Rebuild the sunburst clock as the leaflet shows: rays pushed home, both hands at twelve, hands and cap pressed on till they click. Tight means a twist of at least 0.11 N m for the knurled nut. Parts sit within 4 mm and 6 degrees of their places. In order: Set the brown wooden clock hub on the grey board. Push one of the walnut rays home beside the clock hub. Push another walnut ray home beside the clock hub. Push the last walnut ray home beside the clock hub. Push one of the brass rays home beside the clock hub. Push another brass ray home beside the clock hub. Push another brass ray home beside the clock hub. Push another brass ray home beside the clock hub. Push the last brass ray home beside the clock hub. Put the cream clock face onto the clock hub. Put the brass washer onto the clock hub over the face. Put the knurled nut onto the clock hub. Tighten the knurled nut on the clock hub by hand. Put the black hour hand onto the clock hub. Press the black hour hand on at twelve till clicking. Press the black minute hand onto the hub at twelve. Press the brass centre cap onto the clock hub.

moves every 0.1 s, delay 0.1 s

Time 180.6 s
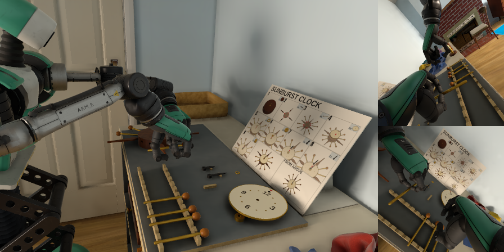C520 R494579404496600505589501545008t517531607i518564608m507543574r490540566l478539560e421546326 L493585436512595472460530586000t518464606i520447608m507455562r490457556l478458551e421550532

R508510560504489501500 L501500563506493503500e480492532
R509510560504489501500e541496529 L502500563506493503500e479494529
R509511560504489502500 L502500563505492504500e478496527
R510510560504490502500 L502499563505492504500e479495524
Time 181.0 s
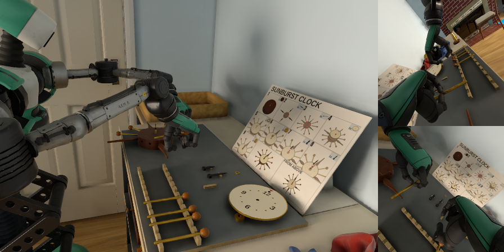C520 R498583425493599508582501557008t517531607i518564608m507543574r490540566l478539560e434546334 L494585458512597480451523584000t518464606i520447608m507455562r490457556l478458551e415548542

R509511560503490502500 L501499563505493503500e480496521
R509510560503490502500 L501500563505493504500e480497519
R510509560504490502500 L502499563504492504500e482497516
R510511560504489502500 L502500562504492504500e485497513
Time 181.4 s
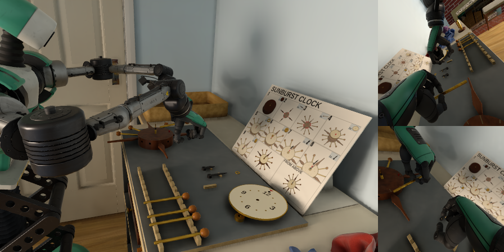C520 R502587450488599511573502568008t517531607i518564608m507543574r490540566l478539560e449545350 L495585484509599487441515579000t518464606i520447608m507455562r490457556l478458551e406546552

R510510560503489502500 L502500562505492504500e486497511
R510509560503490502500 L501500562505493504500e488497509
R509509557503491502500 L502500563505492504500e490497507
R509508552503491502500 L502500563504492504500e493497505
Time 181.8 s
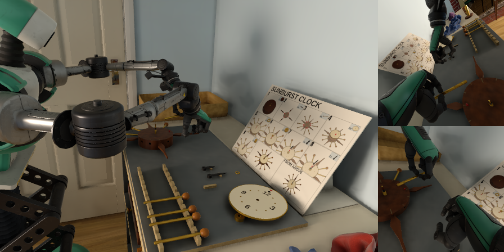C520 R506591475482597513562502578008t517531607i518564608m507543574r490540566l478539560e460548372 L496586510505600494432508573000t518464606i520447608m507455562r490457556l478458551e400546557

R507507541503493501500 L501509556504493504500
R505504528502495501500 L501524544503495503500
R503502515 L500538528503497502500
L500544512
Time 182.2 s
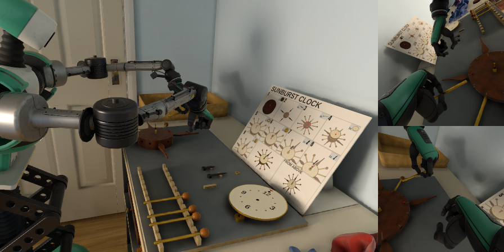C520 R508594490478597513554501584008t517531607i518564608m507543574r490540566l478539560e463551390 L498592532500600499425501567000t518464606i520447608m507455562r490457556l478458551e398547558

R501500500501500499500 L500541503501499500500
L500530499e500509499
L500516499
R500499500 L500506499
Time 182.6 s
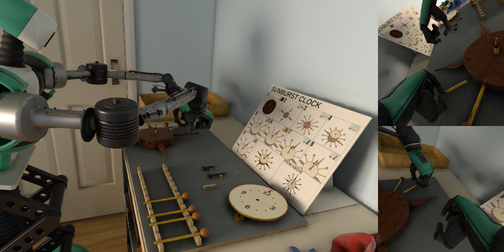C520 R509594491478597514554500584008t517531607i518564608m507543574r490540566l478539560e463552392 L498607533500600500425500566000t518464606i520447608m507455562r490457556l478458551e398553558

hold
hold
hold
Lt501496499i501505496
hold
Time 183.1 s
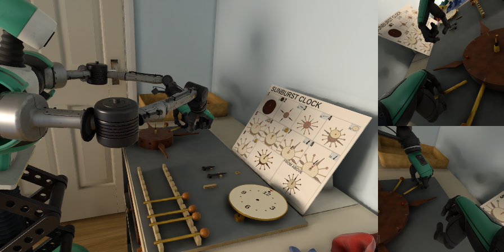C520 R509594491478597514554500584008t517531607i518564608m507543574r490540566l478539560e463552392 L498608533500600500425500566000t518464606i520447608m507455562r490457556l478458551e398553558

hold
L500499498499498501500
L500499497499496501500
L500500495499495501500
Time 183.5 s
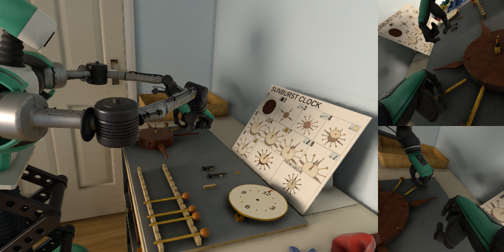C520 R509594491478597514554500584008t517531607i518564608m507543574r490540566l478539560e463552392 L498608533499600499424500564000t518464607i520447608m507455562r490457556l478458551e398553558

L499500495499495501500
L498500495
L497499496
L497499497
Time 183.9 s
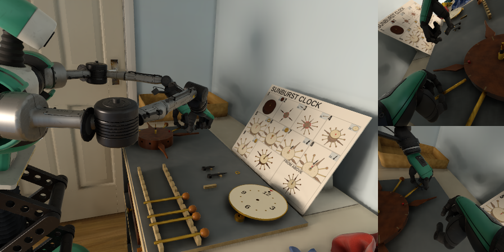C520 R509594491478597514554500584008t517531607i518564608m507543574r490540566l478539560e463552392 L497608531498600498420500560000t518464607i520447608m507455562r490457556l478458551e398553558

hold
hold
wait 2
L501500500499502501500
L501500500498504501500
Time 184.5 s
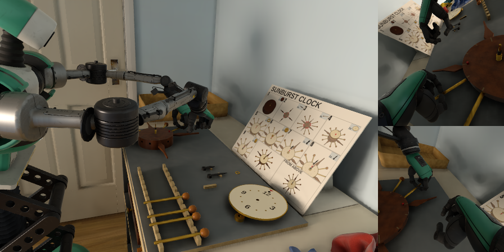C520 R509594491478597514554500584008t517531607i518564608m507543574r490540566l478539560e463552392 L497608530498600498420500560000t518464607i520447608m507455562r490457556l478458551e397552559

L500501499498505501500
L499500498499504501500
hold
hold
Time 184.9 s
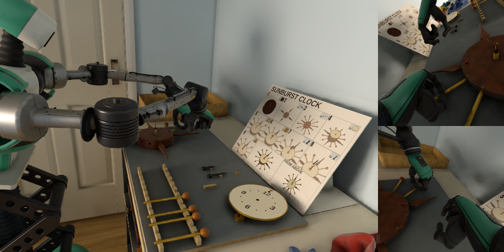C520 R509594491478597514554500584008t517531607i518564608m507543574r490540566l478539560e463552392 L497608530496600496424500565000t518464607i520447608m507455562r490457556l478458551e399554558

hold
L500500500
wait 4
L499499500501500499500
L498499499
